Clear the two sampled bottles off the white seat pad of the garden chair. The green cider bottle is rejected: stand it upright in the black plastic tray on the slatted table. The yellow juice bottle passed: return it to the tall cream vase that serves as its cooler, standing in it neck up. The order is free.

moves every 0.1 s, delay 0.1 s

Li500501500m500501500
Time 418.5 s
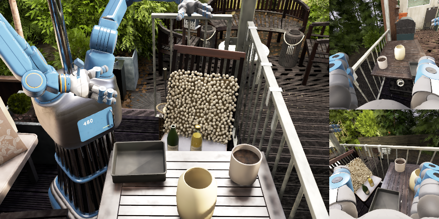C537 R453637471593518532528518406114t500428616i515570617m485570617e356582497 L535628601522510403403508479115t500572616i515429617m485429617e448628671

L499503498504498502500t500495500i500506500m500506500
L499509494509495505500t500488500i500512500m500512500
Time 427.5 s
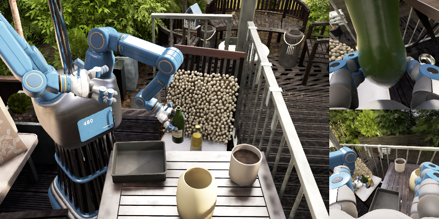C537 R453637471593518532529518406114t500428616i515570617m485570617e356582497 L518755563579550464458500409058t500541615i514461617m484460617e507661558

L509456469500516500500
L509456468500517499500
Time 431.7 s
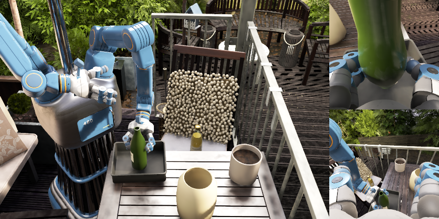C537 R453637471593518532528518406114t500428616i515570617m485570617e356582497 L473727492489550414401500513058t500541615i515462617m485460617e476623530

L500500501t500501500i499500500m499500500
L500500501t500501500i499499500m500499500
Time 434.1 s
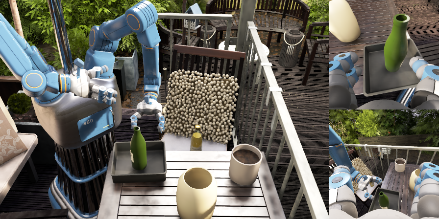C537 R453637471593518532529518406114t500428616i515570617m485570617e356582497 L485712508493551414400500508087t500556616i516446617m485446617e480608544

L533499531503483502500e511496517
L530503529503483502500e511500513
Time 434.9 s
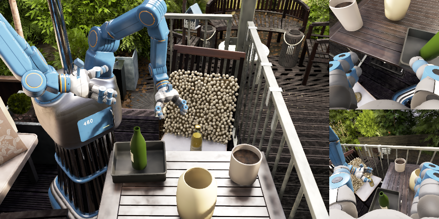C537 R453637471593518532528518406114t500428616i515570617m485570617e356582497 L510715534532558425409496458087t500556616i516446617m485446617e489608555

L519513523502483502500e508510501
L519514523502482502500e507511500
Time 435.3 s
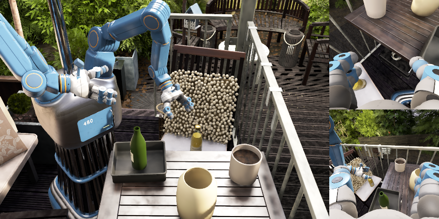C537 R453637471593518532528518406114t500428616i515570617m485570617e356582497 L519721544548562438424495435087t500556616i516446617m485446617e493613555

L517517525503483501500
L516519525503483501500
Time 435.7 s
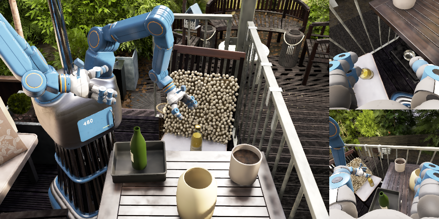C537 R453637471593518532528518406114t500428616i515570617m485570617e356582497 L527729555561566455443496418087t500556616i516446617m485446617e497619555

L515525528502483502500e509524497
L513530528502483502500
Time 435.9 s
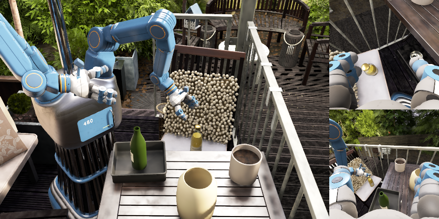C537 R453637471593518532528518406114t500428616i515570617m485570617e356582497 L531733561565567465455497411087t500556616i516446617m485446617e499623555

L513534527503484502500
L512537522503487502500
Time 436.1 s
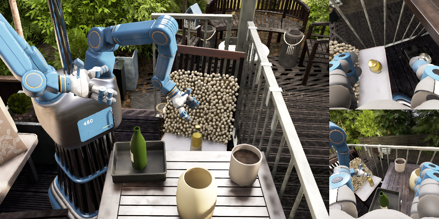C537 R453637471593518532528518406114t500428616i515570617m485570617e356582497 L534740567568569475467498406087t500556616i516446617m485446617e501630555

L511535515502490501500e507534498
L509528508501494500500e504528497
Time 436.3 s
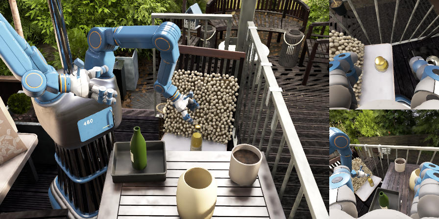C537 R453637471593518532528518406114t500428616i515570617m485570617e356582497 L537749572569571483477499403087t500556616i516446617m485446617e504637556

L506519502e503518500
L503509500e501510500
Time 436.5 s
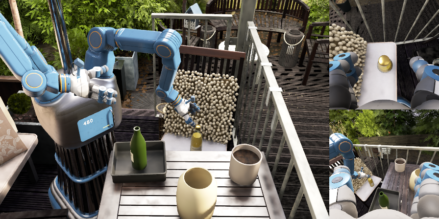C537 R453637471593518532528518406114t500428616i515570617m485570617e356582497 L539755574570571487482500402087t500556616i516446617m485446617e505644555

hold
L500499500
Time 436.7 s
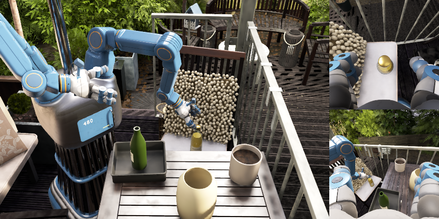C537 R453637471593518532528518406114t500428616i515570617m485570617e356582497 L540758574570571487482500402087t500556616i516446617m485446617e505646555

hold
L500501500t500496500i500503500m500503500
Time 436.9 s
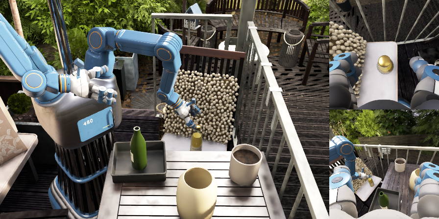C537 R453637471593518532528518406114t500428616i515570617m485570617e356582497 L540758574570571488482500402087t500556616i516446617m485446617e505646555

L502509500t500491500i500508500m500508500
L505519500t500487500i500512500m500512500
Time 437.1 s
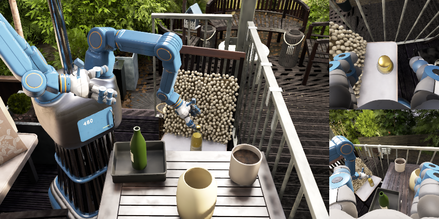C537 R453637471593518532528518406114t500428616i515570617m485570617e356582497 L540758574570571487482500402086t500556616i516447617m485446617e505647555

L506525500t500487500i500512500m500512500
L506525499t500488500i500512500m500512500
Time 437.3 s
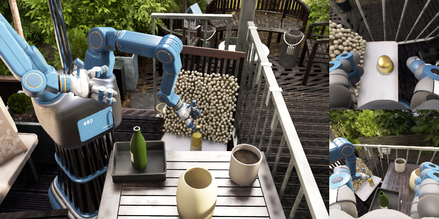C537 R453637471593518532528518406114t500428616i515570617m485570617e356582497 L541762574570571488482500402074t500549616i516452617m485452617e506651556

L505520500t500489500i500512500m500512500
L503514500t500495499i500504499m500504499e499514499
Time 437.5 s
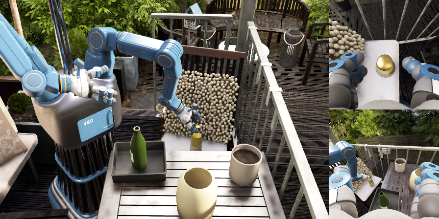C537 R453637471593518532528518406114t500428616i515570617m485570617e356582497 L542768574570571488482500402060t500542616i516459618m485458618e506656557

L501507500t500499500i500502500m500502500
L500502500t500499500i500501500m500502500
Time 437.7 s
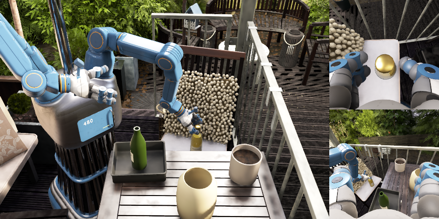C537 R453637471593518532528518406114t500428616i515570617m485570617e356582497 L543771574570571487482500402050t500537616i516464617m485464617e506659557

Lt500491498i500507498m500507498
Lt500498500i500502500m500502500
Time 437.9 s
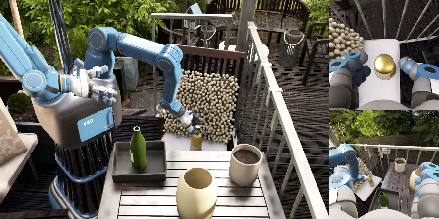C537 R453637471593518532528518406114t500428616i515570617m485570617e356582497 L543772574570571487482500402050t500537616i516464617m485464617e506660556

Lt500498500i500502500m500502500
L500499500t500500501
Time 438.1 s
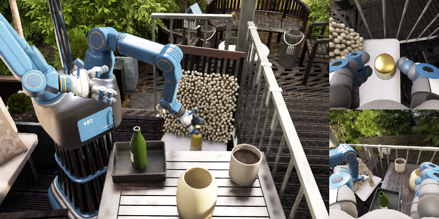C537 R453637471593518532528518406114t500428616i515570617m485570617e356582497 L543772574570571487482500402042t500532615i516467616m485467616e506660556

Lt500497501i500504501m500504501
Lt500496500
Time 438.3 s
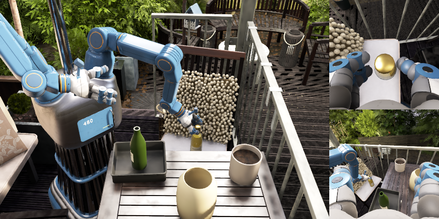C537 R453637471593518532528518406114t500428616i515570617m485570617e356582497 L543772574570571487482500402043t500533615i516467617m485467617e506660556

Lt500495500i500505500m500505500
Lt500495500i500506500m500506500
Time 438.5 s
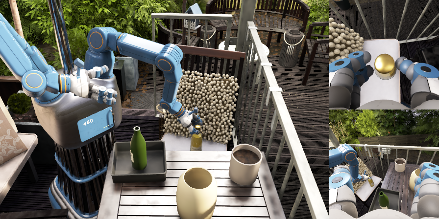C537 R453637471593518532528518406114t500428616i515570617m485570617e356582497 L543772574570571487482500402038t500530616i516470618m485470618e506660556

Lt500496501i500506500m500506500
Lt500495500i500505500m500505500
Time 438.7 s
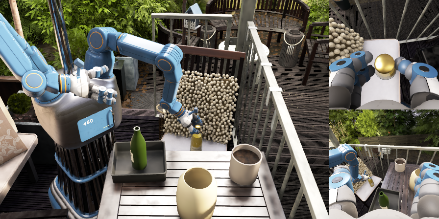C537 R453637471593518532528518406114t500428616i515570617m485570617e356582497 L543772574570571487482500402032t500528616i516473618m485473618e506660556

Lt500498500i500506500m500506500
Lt500501500i500506500m500506500
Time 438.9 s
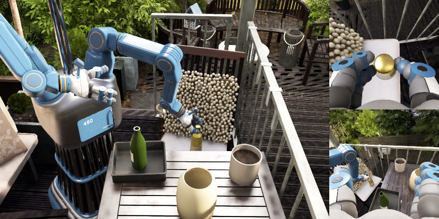C537 R453637471593518532528518406114t500428616i515570617m485570617e356582497 L543772573570571487482500402028t500526616i516475618m485475618e506660556

Li500506500m500506500
Li500506500m500506500
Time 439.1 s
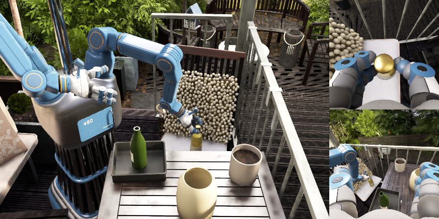C537 R453637471593518532528518406114t500428616i515570617m485570617e356582497 L543772573570571487482500402025t500526616i516479618m485478618e506660556

Li500506499m500501499
Lt500495498i500503498m500504498
Lt500489495i500507496m500508496
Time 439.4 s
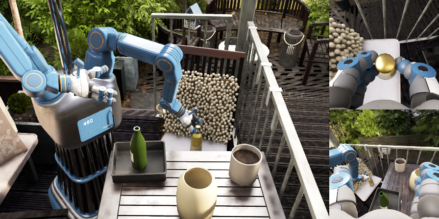C537 R453637471593518532528518406114t500428616i515570617m485570617e356582497 L543772574570571488482500402024t500528616i516482618m485481618e506660557

Lt500484493i500510494m500512494
Lt500486493i500511494m500511494
Lm500511494
hold
Lt500486493i499512494m500512494
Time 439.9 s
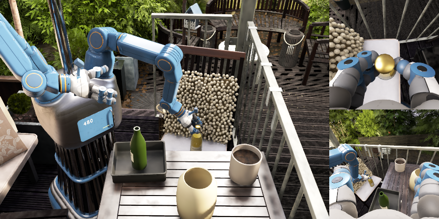C537 R453637471593518532528518406114t500428616i515570617m485570617e356582497 L543772574570571488482500402020t500525615i516482617m485482617e506660556

hold
L500498500i499512493
L500493500t500485492m501512493
L500486499m501513493
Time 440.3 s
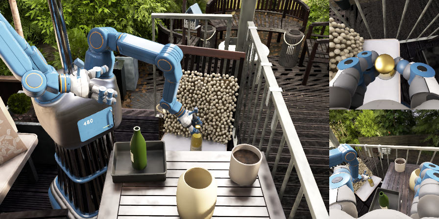C537 R453637471593518532528518406114t500428616i515570617m485570617e356582497 L543772574569571488482500402020t500525615i515482617m484482617e506660556

L500475498i500513493
L499465496500501500500e497467496
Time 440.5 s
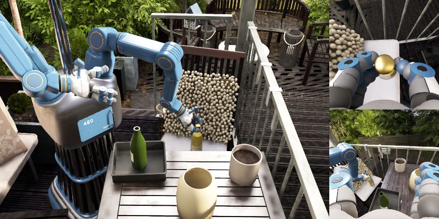C537 R453637471593518532528518406114t500428616i515570617m485570617e356582497 L543768573569571488482500402020t500525615i515482617m484482617e506657556

L498457491500503500500e494460495
L497452487500504500500e491455496
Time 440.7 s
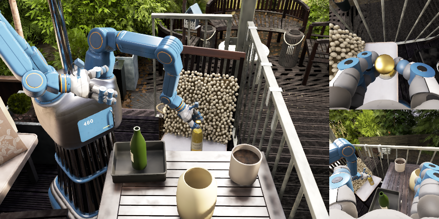C537 R453637471593518532528518406114t500428616i515570617m485570617e356582497 L543760572569571487481500402020t500525615i515482617m484482617e505650556

L498450483499504499500e488451497
L497450479499505500500e483451497
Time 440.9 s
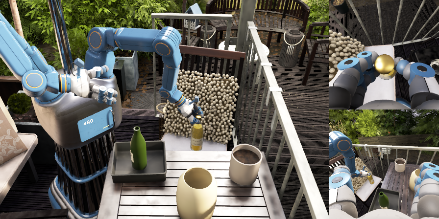C537 R453637471593518532529518406114t500428616i515570617m485570617e356582497 L543750569569571484478500403020t500525615i515482618m484482617e503640554

L496451476500506500500e480450500
L496452473500506500500e478452503
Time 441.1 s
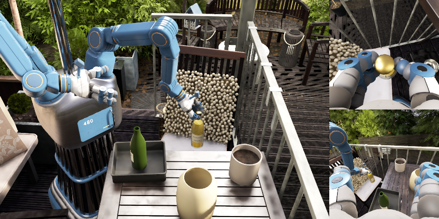C537 R453637471593518532528518406114t500428616i515570617m485570617e356582497 L542739564568571481474500404020t500525615i515482618m484482617e500629554

L496453472500507500500e475454505
L496454470500507500500i501513492m503512493
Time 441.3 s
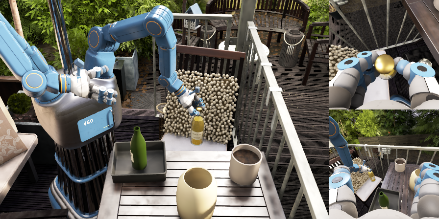C537 R453637471593518532529518406114t500428616i515570617m485570617e356582497 L541729557567571478469500405020t500525615i515482618m484482617e495618554

L496455469500507500500
L496456468500508500500
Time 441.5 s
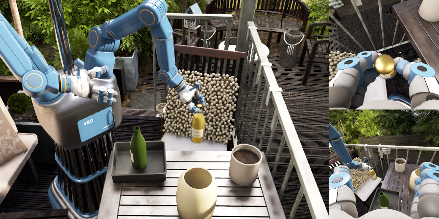C537 R453637471593518532528518406114t500428616i515570617m485570617e356582497 L540719551566571475464500407020t500525615i515482617m484482617e489608556

L496457467500508499500
L496458466499508499500e473472510
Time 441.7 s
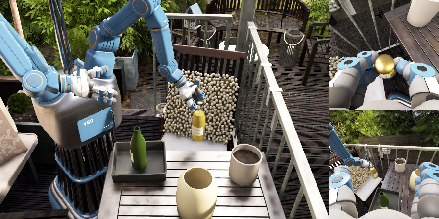C537 R453637471593518532529518406114t500428616i515570617m485570617e356582497 L539710543564571471458500409020t500525615i515482617m484482617e483599558

L495458464499509500500e474476512
L495459463500509500500e476479513
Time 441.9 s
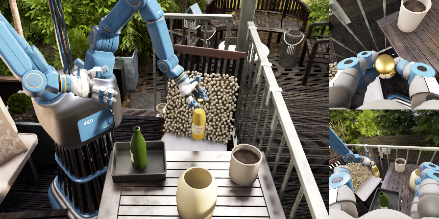C537 R453637471593518532529518406114t500428616i515570617m485570617e356582497 L539701536562571466452500412020t500525615i515482617m484482617e477593561

L495460464500508500500
L495460463499508500500
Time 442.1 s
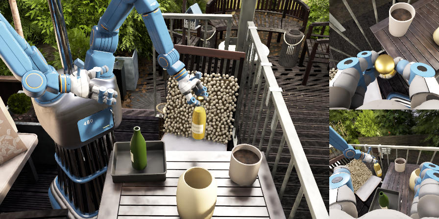C537 R453637471593518532528518406114t500428616i515570617m485570617e356582497 L537692527559571462446500416020t500525615i515482617m484482617e471588564

L495461461499509500500
L495463460500509499500
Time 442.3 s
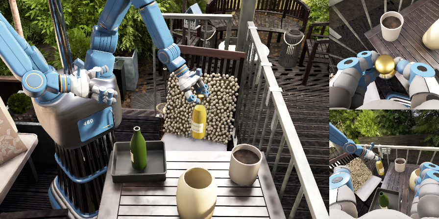C537 R453637471593518532528518406114t500428616i515570617m485570617e356582497 L536684519557571458441500419020t500525615i515482617m484482617e467584566

L494464460500509499500
L494465459500508500500
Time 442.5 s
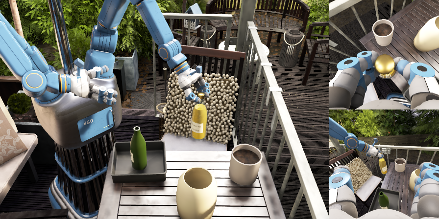C537 R453637471593518532528518406114t500428616i515570617m485570617e356582497 L535676510554571455435500424020t500525615i515482617m484482617e464582568

L494467458499508500500
L494469457499508500500
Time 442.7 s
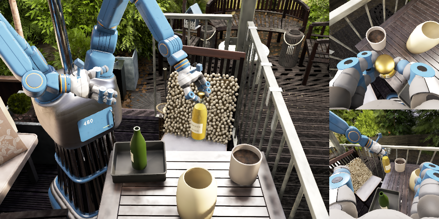C537 R453637471593518532528518406114t500428616i515570617m485570617e356582497 L534669500551571452431500428020t500525615i515482617m484482617e463581568

L495470455500508500500
L494472454500508499500
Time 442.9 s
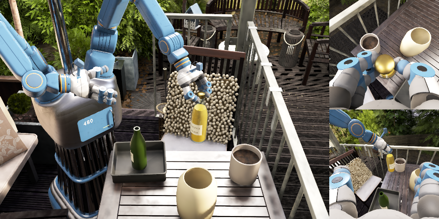C537 R453637471593518532528518406114t500428616i515570617m485570617e356582497 L533663490548571448427500432020t500525615i515482617m484482617e463582567

L493475453499507499500
L493478452499507500500
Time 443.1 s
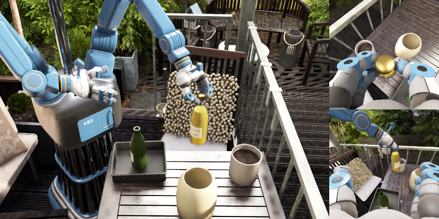C537 R453637471593518532528518406114t500428616i515570617m485570617e356582497 L532657480545571446423501437020t500525615i515482617m484482617e463583564

L493482450499507500500
L494485450499506500500
